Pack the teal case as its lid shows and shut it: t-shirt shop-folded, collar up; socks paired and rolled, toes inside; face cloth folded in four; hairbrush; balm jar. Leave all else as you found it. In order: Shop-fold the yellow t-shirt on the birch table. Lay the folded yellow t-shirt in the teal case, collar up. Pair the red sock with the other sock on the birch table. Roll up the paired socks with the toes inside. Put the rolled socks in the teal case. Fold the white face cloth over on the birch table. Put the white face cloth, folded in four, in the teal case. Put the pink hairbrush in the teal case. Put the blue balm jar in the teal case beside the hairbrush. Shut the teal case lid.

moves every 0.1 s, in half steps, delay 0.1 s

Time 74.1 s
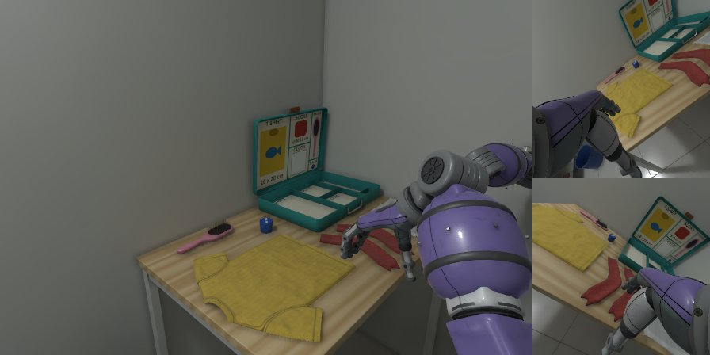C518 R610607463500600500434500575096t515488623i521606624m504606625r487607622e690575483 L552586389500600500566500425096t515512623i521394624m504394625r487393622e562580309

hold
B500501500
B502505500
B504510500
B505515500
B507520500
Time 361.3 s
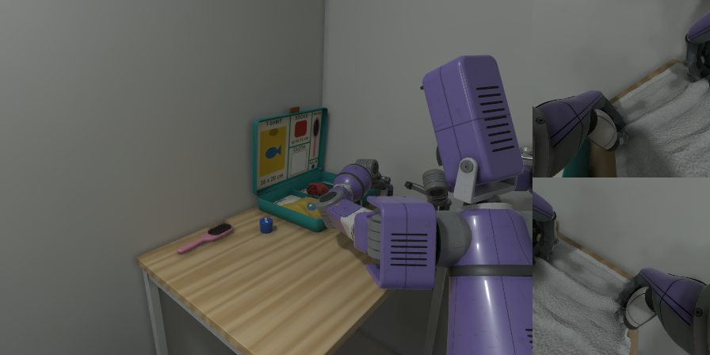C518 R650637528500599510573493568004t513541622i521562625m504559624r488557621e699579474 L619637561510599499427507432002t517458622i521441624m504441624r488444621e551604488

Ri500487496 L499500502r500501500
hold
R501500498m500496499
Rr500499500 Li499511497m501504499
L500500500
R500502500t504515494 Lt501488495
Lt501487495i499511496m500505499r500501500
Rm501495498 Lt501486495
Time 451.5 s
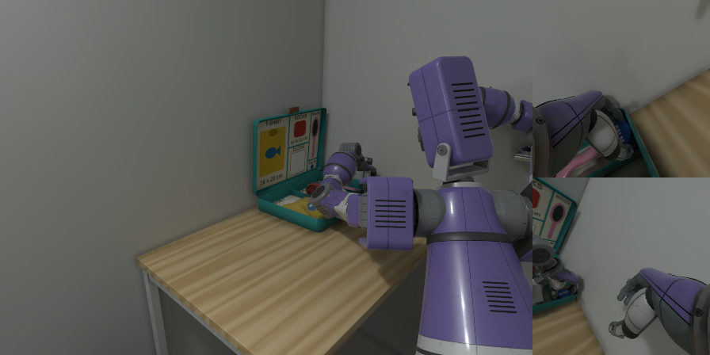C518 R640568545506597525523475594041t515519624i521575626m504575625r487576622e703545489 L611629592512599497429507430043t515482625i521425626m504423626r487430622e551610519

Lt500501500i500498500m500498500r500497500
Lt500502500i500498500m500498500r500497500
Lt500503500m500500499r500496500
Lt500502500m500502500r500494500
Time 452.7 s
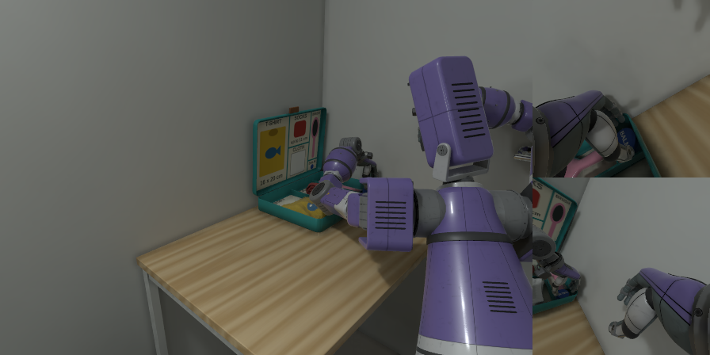C518 R640568545506597525523475594041t515519624i521575626m504575625r487576622e703545489 L611622591513599497430507429047t515484625i521423626m504422626r487422622e551607520

L488470496504494497500i500499500r500499500
L488472496504494497500
L487474496504494497500t500501500i500499500r500499500
L487478496504494497500
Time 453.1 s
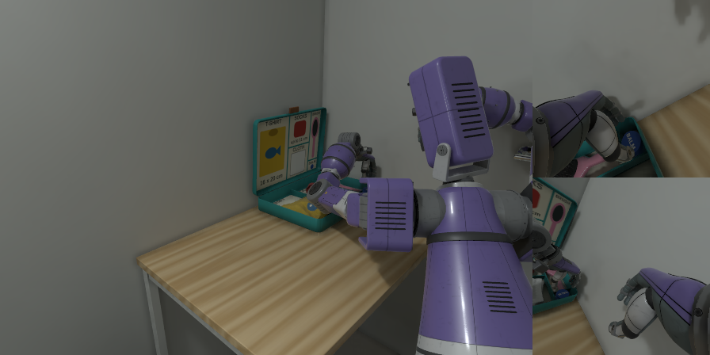C518 R640568545506597525523475594041t515519624i521575626m504575625r487576622e703545489 L609616591515599501433511427048t515485625i521422626m504421626r487421622e549606520

L487482496502496496500
L493490496501498498500
hold
hold
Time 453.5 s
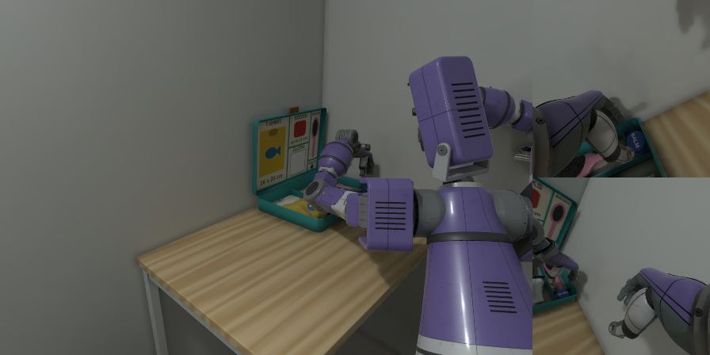C518 R640568545506597525523475594041t515519624i521575626m504575625r487576622e703545489 L606612590517599503436514425049t515486625i521421626m504421626r487421622e546606519

hold
L488490496503492499500
L478480491506486501500
L472476488506482501500
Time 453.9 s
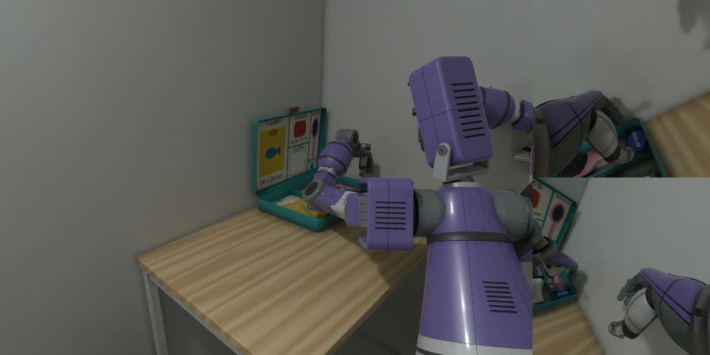C518 R640568545506597525523475594041t515519624i521575626m504575625r487576622e703545489 L604610589516598507440515422050t515486625i521421626m504421626r487421622e544606518

L471476490506482501500
L470474492506482501500
L471472490507482499500
L470470489509480500500
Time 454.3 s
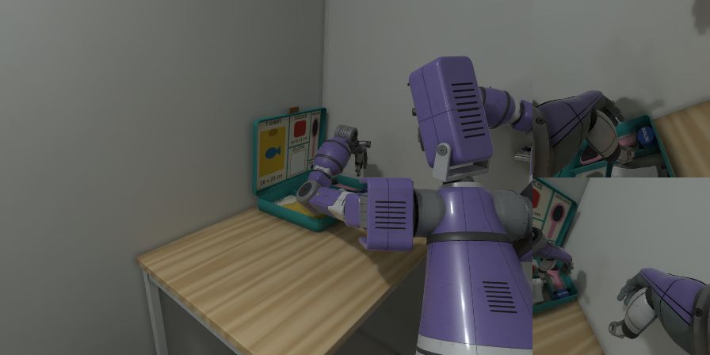C518 R640568545506597525523475594041t515519624i521575626m504575625r487576622e703545489 L598604587515598514451519415050t515486625i521421626m504421626r487421622e538606516

L467468490508478502500
L465466494508478502500
L465464494508478502500e478482491
L463460493509476500500
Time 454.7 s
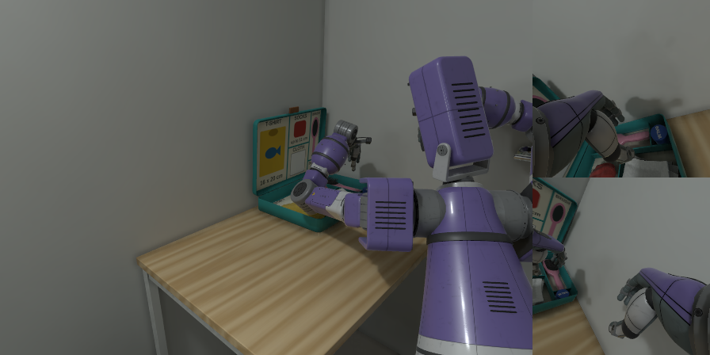C518 R640568545506597525523475594041t515519624i521575626m504575625r487576622e703545489 L591598586512597521464524410050t515486625i521421626m504421626r487421622e535604514

L461458494509476500500
L460456495508474502500
L459452497510472503500
L459448497510472503500
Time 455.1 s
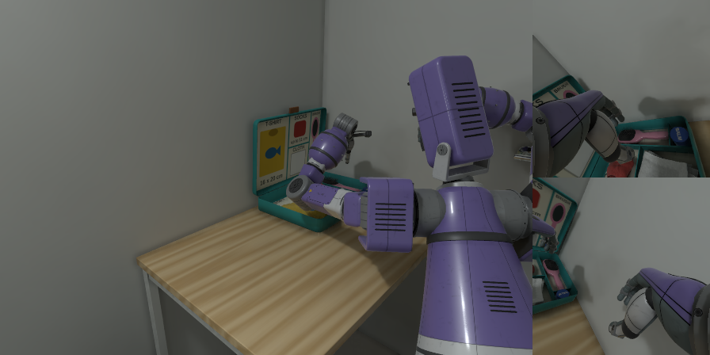C518 R640568545506597525523475594041t515519624i521575626m504575625r487576622e703545489 L581587585505595531483531406050t515486625i521421626m504421626r487421622e531599513

L458444499508472502500
L457442501508472502500
L457440501508472502500
L456438503509472500500
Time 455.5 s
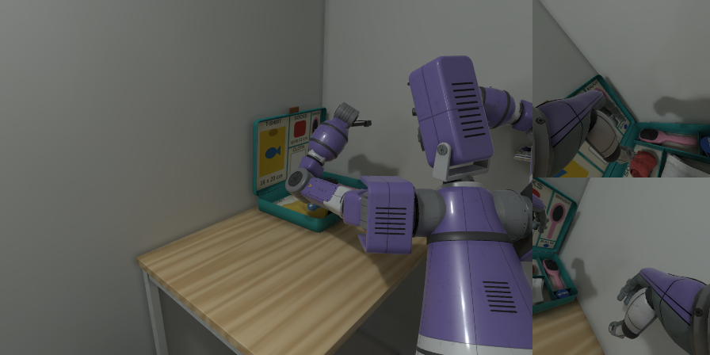C518 R640568545506597525523475594041t515519624i521575626m504575625r487576622e703545489 L572574586497593537503537407050t515486625i521421626m504421626r487421622e531592514

L457438505509472500500
L458442508508472502500
L459444511508472502500
L461446512508474502500
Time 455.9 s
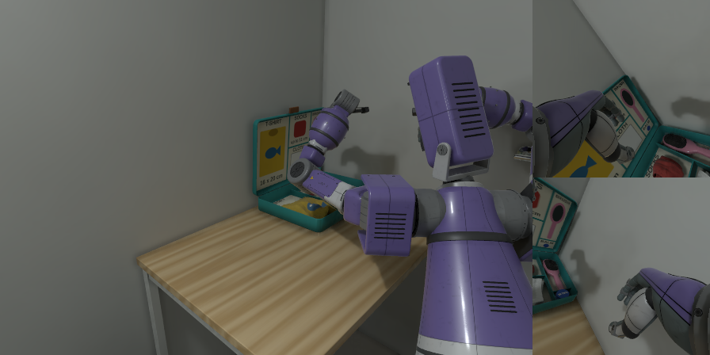C518 R640568545506597525523475594041t515519624i521575626m504575625r487576622e703545489 L563563587490591541520542411050t515486625i521421626m504421626r487421622e532586515

L462450514508474502500
L461452516507476504500e509464500
L464458518507480504500e507462499
L466462519505482503500e514468503
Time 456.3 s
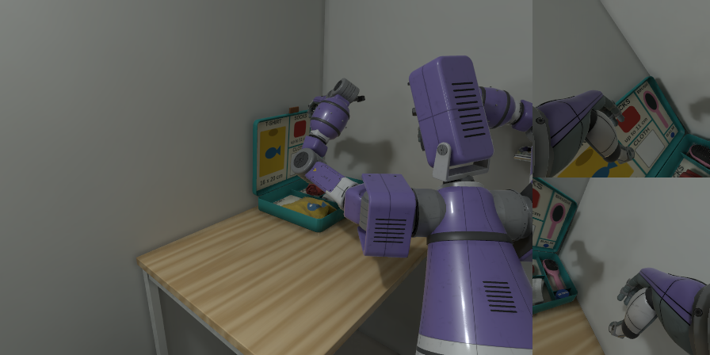C518 R640568545506597525523474594041t515519624i521575626m504575625r487576622e703545489 L554552591481588543535547419050t515486625i521421626m504421626r487421622e535578516

L465464521504484502500e518474504
L466466523505484503500e517472502
L466470523505484503500
L468472524504486502500
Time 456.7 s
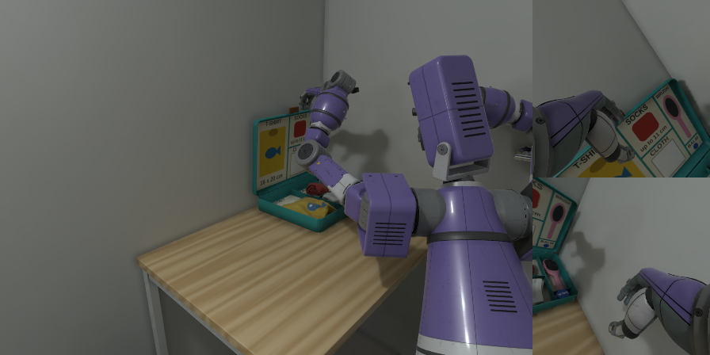C518 R640568545506597525523475594041t515519624i521575626m504575625r487576622e703545489 L547544595474587543544550425050t515486625i521421626m504421626r487421622e538571516

L469470522503488504500
L470474523504488504500
L472476524505488503500
L483484516504492502500
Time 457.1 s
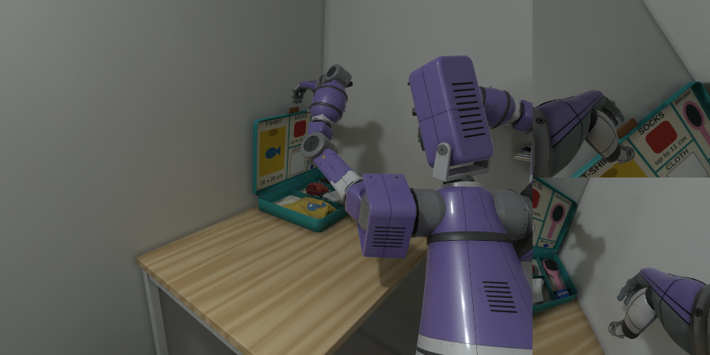C518 R640568545506597525523474594041t515519624i521575626m504575625r487576622e703545489 L540538601469585542550552431050t515486625i521421626m504421626r487421622e543565516

hold
hold
hold
L495504511501498498500
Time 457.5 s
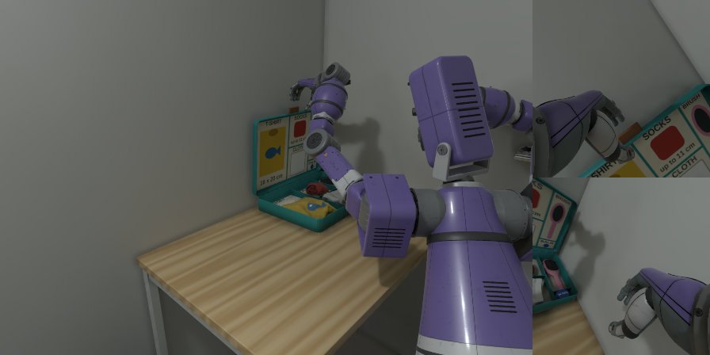C518 R640568545506597525523475594041t515519624i521575626m504575625r487576622e703545489 L538537602467585542552553433050t515486625i521421626m504421626r487421622e545562516

L492506521t500499500
L490506524502498496500
L490508524i500501500m500501500r500501500
L491512522504498497500
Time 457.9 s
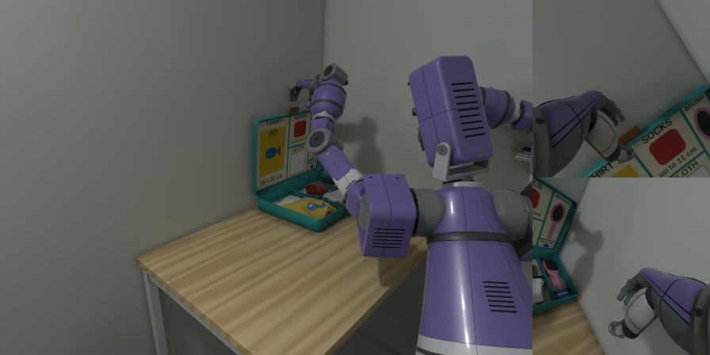C518 R640568545506597525523475594041t515519624i521575626m504575625r487576622e703545489 L537538606468585542554553434049t515485625i521421626m504421626r487421622e547561517

L491516518504498497500t500499500
L493520514504498497500
L496520509503498499500i500501500m500501500
L498522504501496498500
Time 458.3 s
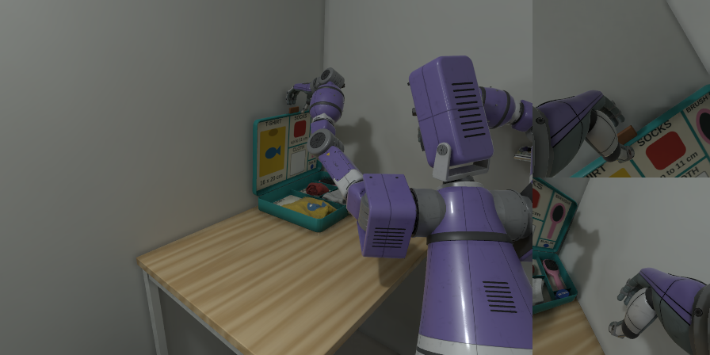C518 R640568545506597525523475594041t515519624i521575626m504575625r487576622e703545489 L535542610469585544555553436047t515484625i521422626m504422626r487421622e548564518

L496526503t500499500r500501500
L497526501501498498500
L499524502
L500514500
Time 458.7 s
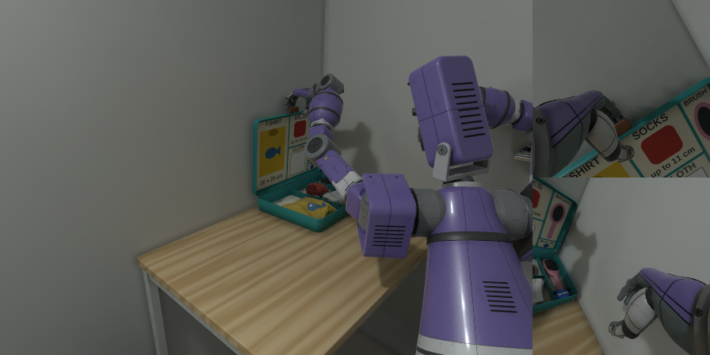C518 R640568545506597525523475594041t515519624i521575626m504575625r487576622e703545489 L535547610469585543557553437046t515484625i521423626m504423626r487422622e546567518

L500504500
hold
hold
L506498492502502501500i500501500
L513498484502504501500t500499500m500501500r500501500
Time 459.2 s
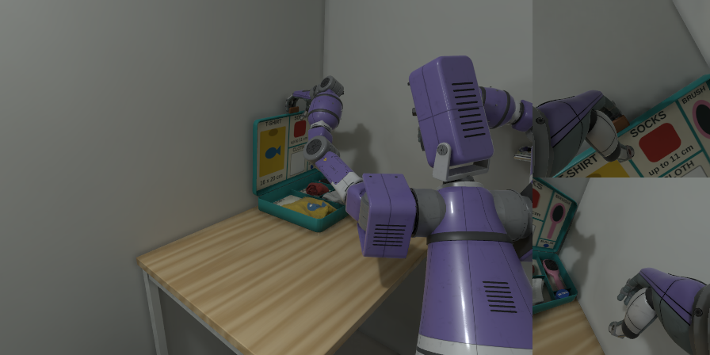C518 R640568545506597525523475594041t515519624i521575626m504575625r487576622e703545489 L535548610469585544557553437046t515484625i521423626m504423626r487422622e545569518

L517500479500508500500
L522502475499510502500r500502500
L527504469501512503500t500499500i500502500m500501500e469518491
L531504464502512501500t500498500i500501500m500502500
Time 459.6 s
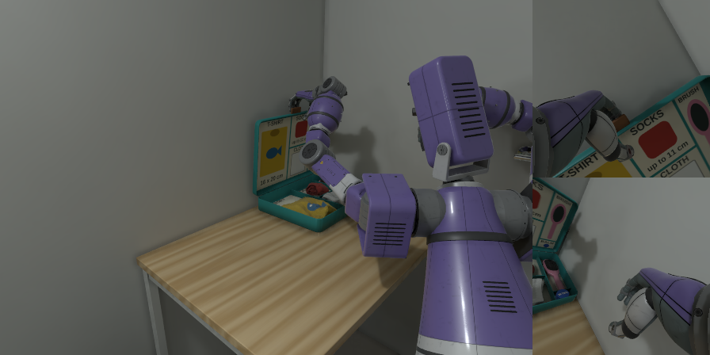C518 R640568545506597525523475594041t515519624i521575626m504575625r487576622e703545489 L539548605471584546553554434044t515483625i521423626m504424626r487424622e539573517

L532506462502514501500t500495499i500503499r500505500
L534508459502516501500t500490498i500506499m500503499r500503500
L535512457502518501500t501486498i500509499m500505499r500500499
L537514458504518502500t500492499i500505500m500504499r500499500
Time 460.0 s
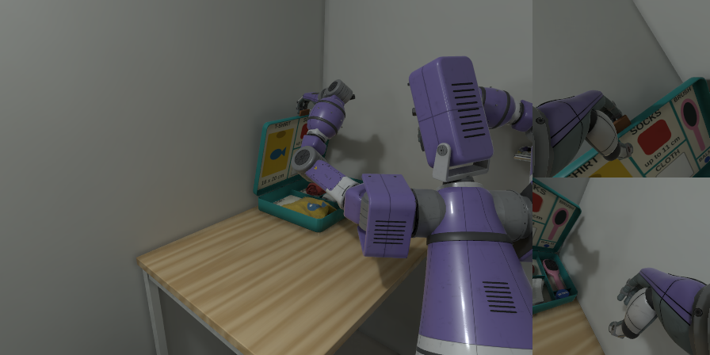C518 R640568545506597525523475594041t515519624i521575626m504575625r487576622e703545489 L545549598475583550546556431036t515477624i521426625m504426625r487427622e535577515

L536516460504518502500t499506502i500498501m500500501
L532516462502516501500t499509502i500497501m500499501r500501500
L529516465502516501500
L526516471502514501500t500502500r500502500
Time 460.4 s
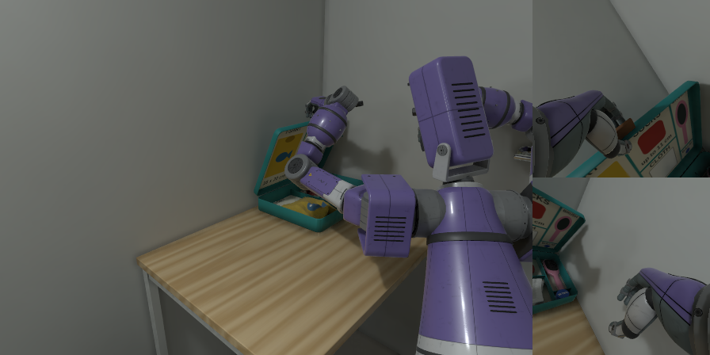C518 R640568545506597525523475594041t515519624i521575626m504575625r487576622e703545489 L554553588481581556534559427034t515477625i521429626m504428626r487427622e528584513

L522516475500512500500
L517514479500510500500t500499500m500501500e487510491
L515512483500508500500e487508491
L511510487500506500500e490506493
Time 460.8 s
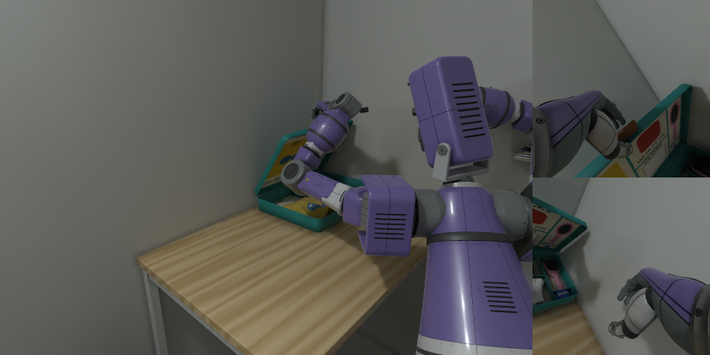C518 R640568545506597525523475594041t515519624i521575626m504575625r487576622e703545489 L558556583486580559528560425035t515479625i521429626m504429626r487428622e525586511

L506506492500504500500t500498500
hold
Lt500498499
L499500502
